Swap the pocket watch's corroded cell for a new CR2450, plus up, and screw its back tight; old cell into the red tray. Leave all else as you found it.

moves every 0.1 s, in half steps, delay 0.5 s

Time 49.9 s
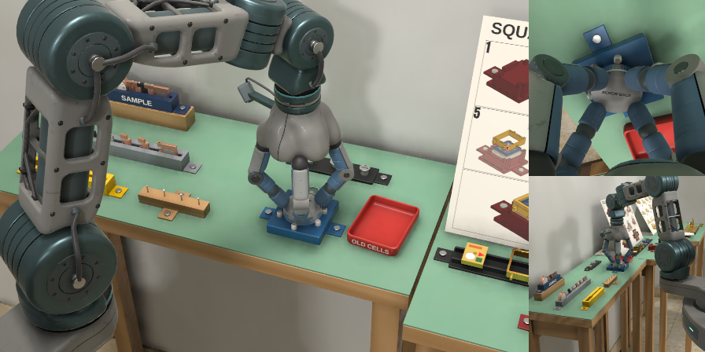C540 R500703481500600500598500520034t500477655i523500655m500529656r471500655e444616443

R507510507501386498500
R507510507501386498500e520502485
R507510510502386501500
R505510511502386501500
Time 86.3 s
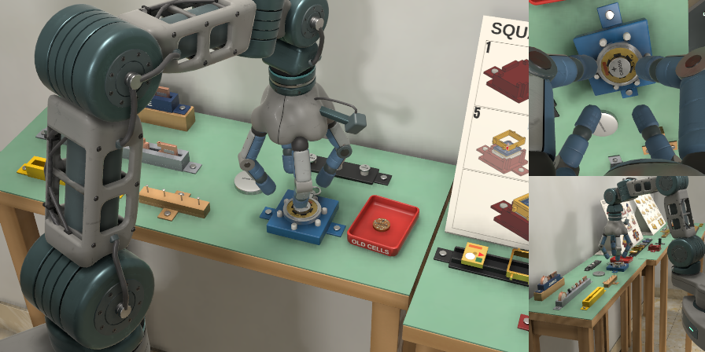C540 R497698486500600500401500485060t500460658i539500657m500539658r460500658e450616434

R478518528502494501500
R488516514502496501500
R498510503500498500500
hold
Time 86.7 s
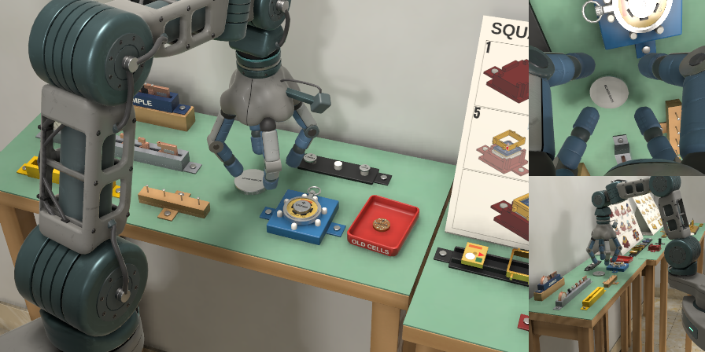C540 R486700500500600500402500481063t500459658i541500658m500541658r459500658e447617441

R500500500
hold
R500502500t500501500i499500500m500498500r502500500
R500510500t500505499i493500498m500492498r508500498
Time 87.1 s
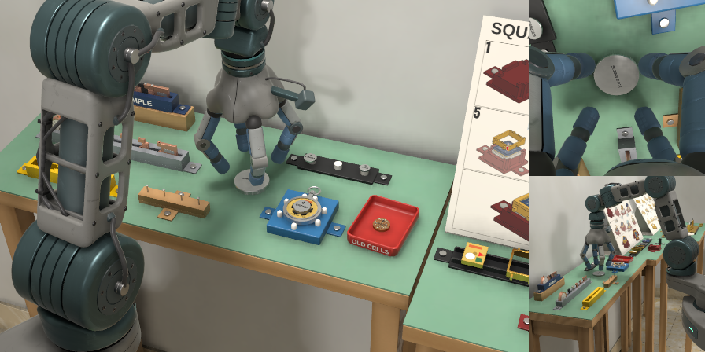C540 R482703504500600500403500478063t500459658i541500658m500541658r459500658e447617444

R500520500t500501500i499500500m500498500r502500500
R500526500t500506498i491500497m500491497r510500497
R500526500t500500501i501500501m500502501r498500501
R501522498
R500514500t500498501m500504501r496500501
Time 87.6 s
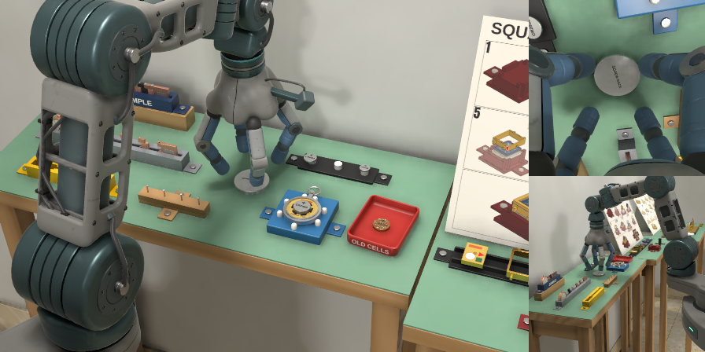C540 R482704504500600500403500478060t500460658i539500657m500539658r461500658e447618445

R500508500
hold
hold
Rt500506500i495500500m500495500r505500500
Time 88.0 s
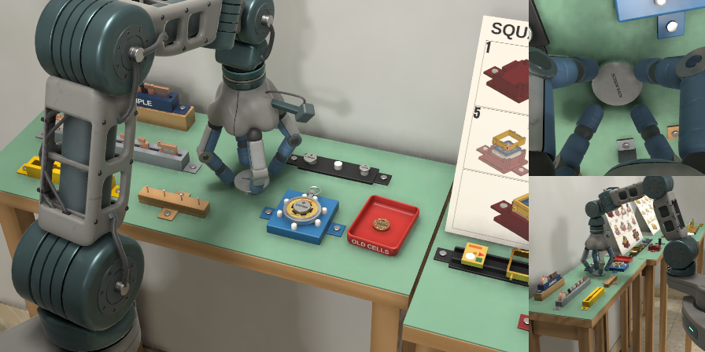C540 R483709504500600500403500478054t500463658i536500657m500536657r464500657e448618446

hold
Ri495500500
Rt500506500i495500500m500495500r505500500
Rt500501500i499500500m500500501r505500500
Rt500502499i498500499m500498499r502500499
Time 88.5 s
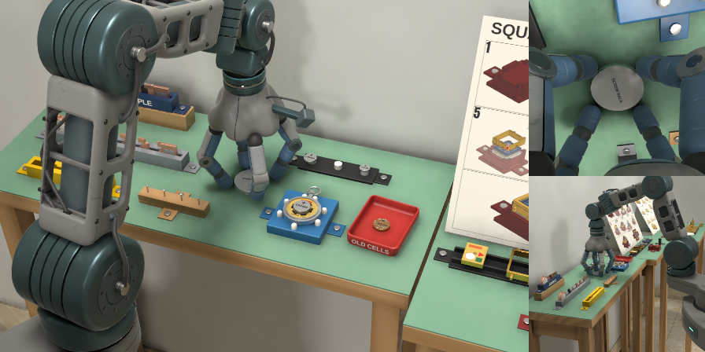C540 R483710504500600500403500478057t500462658i538500658m500538657r462500657e448618446

Rt500506498i491500497m500491497r508500497
Rt500506498r507500497
R500502500t500506498i490500497m500491497r508500497
R500504500r507500498
R500506500i493500498
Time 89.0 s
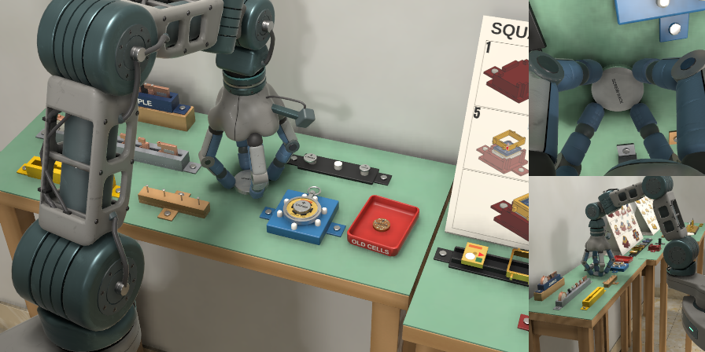C540 R483710504500600500403500478047t500468658i534500658m500534658r468500658e448618446

Rt500504499i494500498r505500499
Rt500504499i493500498m500494498r506500498
Rt500504499i492500498m500493498r507500498
Rt500504498i492500497m500492497r508500497
